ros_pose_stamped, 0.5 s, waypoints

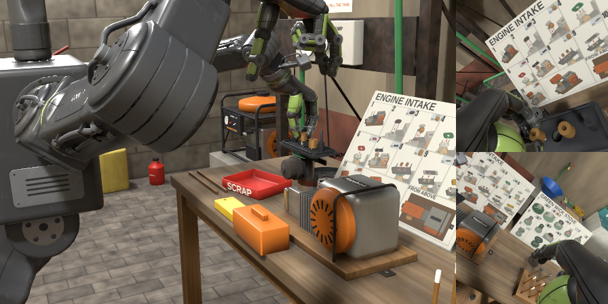R 350 -319 398, 0 0 -100, 100 0 0, 96, tips 15 -12 123, 23 106 124, 6 106 125, -10 40 67, -21 39 60. L 569 39 214, 1 1 -100, -95 -31 -1, 9, tips 14 -36 124, 24 -61 125, 6 -59 124, -10 -40 58, -21 -40 52. Base. Camera 6 -954 474, 35 90 -26, 93 -37 -4
right_pose: {position: {x: 0.3504, y: -0.3186, z: 0.3982}, orientation: {x: -0.708, y: -0.707, z: 0.001, w: 0.001}}
right_gripper: {position: 0.0960}
right_thumb: {thumb_x: 0.0151, thumb_y: -0.0123, thumb_z: 0.1230}
right_index: {index_x: 0.0232, index_y: 0.1055, index_z: 0.1243}
right_middle: {middle_x: 0.0061, middle_y: 0.1063, middle_z: 0.1253}
right_ring: {ring_x: -0.0101, ring_y: 0.0396, ring_z: 0.0667}
right_little: {little_x: -0.0211, little_y: 0.0387, little_z: 0.0600}
left_pose: {position: {x: 0.5686, y: 0.0393, z: 0.2140}, orientation: {x: -0.810, y: 0.587, z: -0.001, w: 0.005}}
left_gripper: {position: 0.0090}
left_thumb: {thumb_x: 0.0144, thumb_y: -0.0357, thumb_z: 0.1235}
left_index: {index_x: 0.0238, index_y: -0.0605, index_z: 0.1251}
left_middle: {middle_x: 0.0056, middle_y: -0.0589, middle_z: 0.1241}
left_ring: {ring_x: -0.0098, ring_y: -0.0402, ring_z: 0.0577}
left_little: {little_x: -0.0213, little_y: -0.0405, little_z: 0.0519}
base: {forward: 0.0000, left: 0.0000, turn_left: 0.000}

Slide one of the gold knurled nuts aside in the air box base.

right_pose: {position: {x: 0.3504, y: -0.3193, z: 0.3981}, orientation: {x: -0.707, y: -0.707, z: 0.000, w: 0.001}}
right_thumb: {thumb_x: 0.0149, thumb_y: -0.0120, thumb_z: 0.1231}
right_index: {index_x: 0.0226, index_y: 0.1056, index_z: 0.1242}
right_middle: {middle_x: 0.0054, middle_y: 0.1063, middle_z: 0.1253}
right_ring: {ring_x: -0.0102, ring_y: 0.0397, ring_z: 0.0666}
right_little: {little_x: -0.0214, little_y: 0.0390, little_z: 0.0606}
left_pose: {position: {x: 0.5743, y: 0.0488, z: 0.2192}, orientation: {x: -0.752, y: 0.660, z: 0.000, w: 0.005}}
left_gripper: {position: 0.0000}
left_thumb: {thumb_x: 0.0174, thumb_y: -0.0477, thumb_z: 0.1205}
left_index: {index_x: 0.0222, index_y: -0.0526, index_z: 0.1223}
left_middle: {middle_x: 0.0056, middle_y: -0.0551, middle_z: 0.1225}
left_ring: {ring_x: -0.0099, ring_y: -0.0422, ring_z: 0.0559}
left_little: {little_x: -0.0211, little_y: -0.0409, little_z: 0.0512}
base: {forward: -0.0001, left: 0.0001, turn_left: 0.001}
